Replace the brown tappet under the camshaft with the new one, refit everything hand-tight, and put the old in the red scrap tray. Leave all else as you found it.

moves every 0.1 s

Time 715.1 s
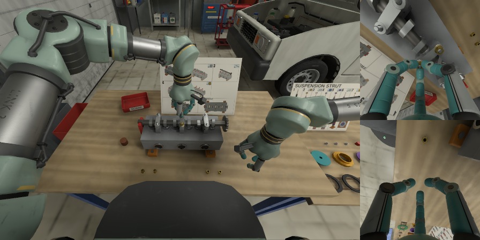C548 R561620305499600500527500596024t500480647i517510647m483510646e624537286 L498604350500600500471500404008t500512646i511494646m490494646e437527320 E500548

hold
hold
hold
L499498499500497500500t500493497i492506496m509504495
L499498499500492500500t500498499i497502499m503501499
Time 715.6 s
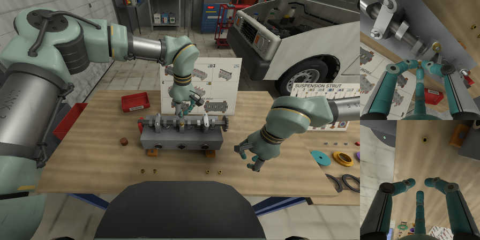C548 R561620305499600500527500596024t500480647i517510647m483510646e624537286 L498604350500600500465500406008t500512646i511494646m490494646e437527320 E500548

L499498499501484500500t500501500i501500500m499500500
L500499499501474499500t500502500i501499500m498499500
L499499498500458499500t500503500i502498500m497499500
L499499498500444499500t500503500i503497500m496498500
L499499498500435500500i502499500
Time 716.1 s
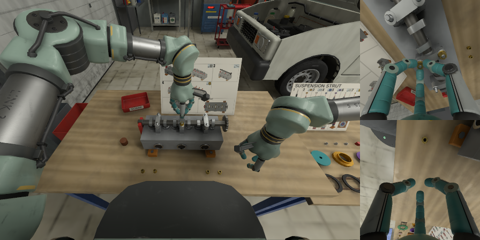C548 R561620305499600500527500596024t500480647i517510647m483510646e624537286 L499604350500600500511500401015t500516647i514492646m487492647e436528320 E500548

L499499499500432500500t500502500
L499499499500431500500i501500500
L499498499500431499500i501499500
L499499499500431499500t500501500
L498499498500431500500
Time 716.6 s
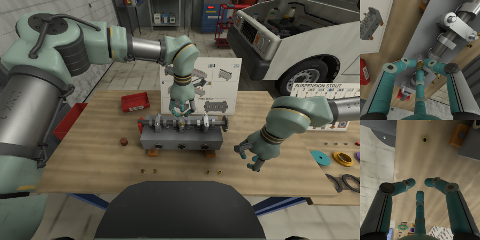C548 R561620305499600500527500596024t500480647i517510647m483510646e624537286 L499603350500600500591500458019t500518647i515491646m485491647e436529320 E500548

L498499498500430500500
L499498498500430500500
L499499499500431500500
L499499499500431500500
L499499499500431500500
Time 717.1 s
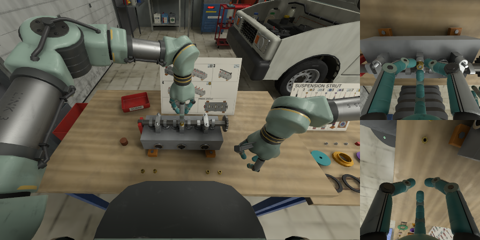C548 R561620305499600500527500596024t500480647i517510647m483510646e624537286 L499604350500600500582500557020t500518647i516491646m485491647e436530321 E500548

L499498499500431500500
L499499498500431500500
L499499499501431500500
L499499498501431500500
L499499499500430499500
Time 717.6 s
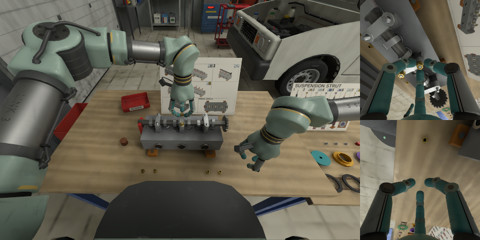C548 R561620305499600500527500596024t500480647i517510647m483510646e624537286 L499604350500600500493500600020t500518647i516491646m485491647e435532321 E500548

L499499499500430499500
L499499499500431499500
L499499498500431500500e500512503
L499498498500431500500
L499498499500431500500
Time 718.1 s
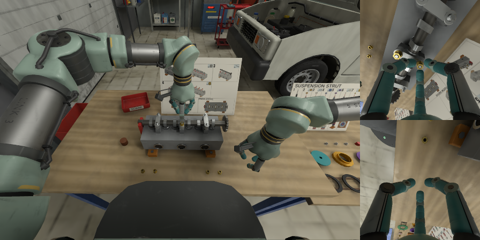C548 R561620305499600500527500596024t500480647i517510647m483510646e624537286 L499604350500600500410500544020t500518647i516491646m485491647e434536322 E500548

L499499499500434500500
L498499499500454500500
L499499499500476499500
hold
hold
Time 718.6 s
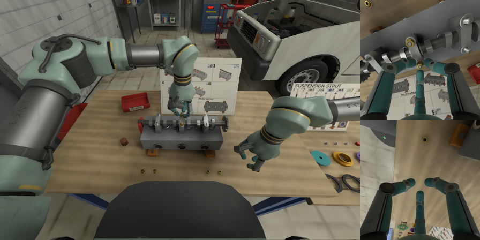C548 R561620305499600500527500596024t500480647i517510647m483510646e624537286 L499604350500600500401500484020t500518647i516491646m485491647e433538322 E500548

L499499498500500500500
hold
L499499498500499500500t500495500i497502501m504502500
L499499499500496500500t500494500m505503500
L498499499500494500500t500494500i496502500
L498499499500501500500t500494500i494503500m505503500
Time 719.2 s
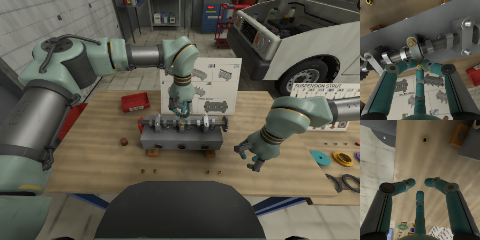C548 R561620305499600500527500596024t500480647i517510647m483510646e624537286 L498604350500600500402500479011t500513647i512493647m488493647e434539322 E500548

L499499499500514500500t500499499m501500499
L499499499500532500500t500497499i498501499m503502499
L499499499500545500500t500490494i489507492m513507492
L499499499500554500500t500483491i482512487m521511487
L499499499501559500500i482512487m521511486
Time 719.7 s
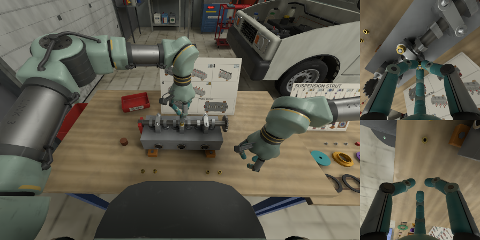C548 R561620305499600500527500596024t500480647i517510647m483510646e624537286 L498604350500600500406500534008t500511646i510494646m490494647e434537322 E500548

L499498499501562500500t500482490i480513485m522512484
L499498498501563500500t500481489i477514483m524514483
L499498498500563500500t500479487i475515480m526515480
L499498498500563500500i475515481
L499498499500564500500
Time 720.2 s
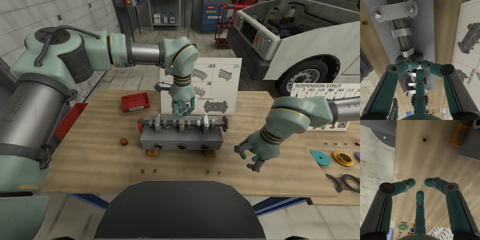C548 R561620305499600500527500596024t500480647i517510647m483510646e624537285 L498604350500600500472500596007t500511646i510494646m490495646e434534321 E500548

L499498498500564500500
L499498498500563500500
L499498498500563500500
L499498498500563500500
L499498498500563500500
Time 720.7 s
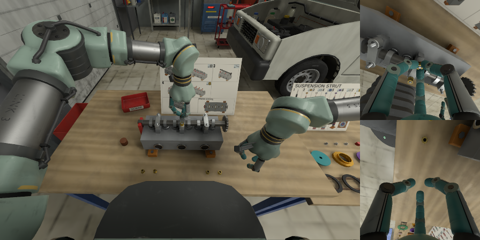C548 R561620305499600500527500596024t500480647i517510647m483510646e624537285 L499604350500600500562500578007t500511646i510494646m490495646e435532321 E500548

L499498498501563500500
L499498499501563500500
L498498499500563500500
L498498499500563500500
L498498499500563500500
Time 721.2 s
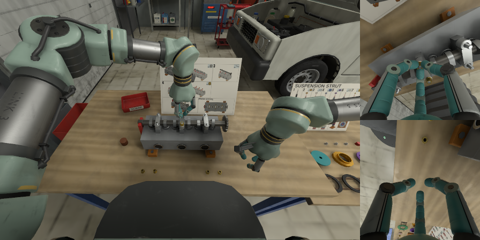C548 R561620305499600500527500596024t500480647i517510647m483510646e624537286 L498604350500600500600500495007t500511646i510494646m490495646e436530321 E500548

L499498499501564500500
L499498499500564500500i476516482m526513481
L499498499500563500500
L499498499500557500500
L499498499501551500500
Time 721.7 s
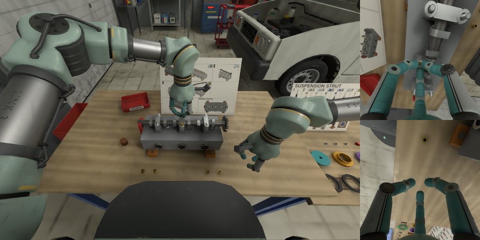C548 R561620305499600500527500596024t500480647i517510647m483510646e624537286 L499604350500600500557500418007t500511646i510494646m490495646e437528320 E500548

L499498499501544500500
L499498499500539500500
L498498499500533500500
L498498499500527500500i478518481m528512480
L498498499500521500500
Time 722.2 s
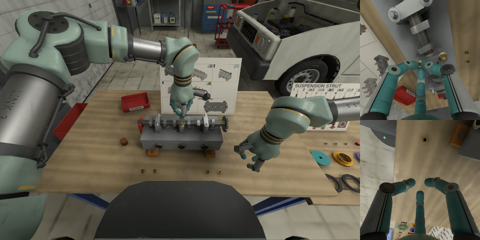C548 R561620305499600500527500596024t500480647i517510647m483510646e624537286 L498604350500600500508500400007t500511646i508492646m489496646e436528320 E500548

L498498499500515500500
L498498499500509500500
Li479520481m529510480
hold
hold
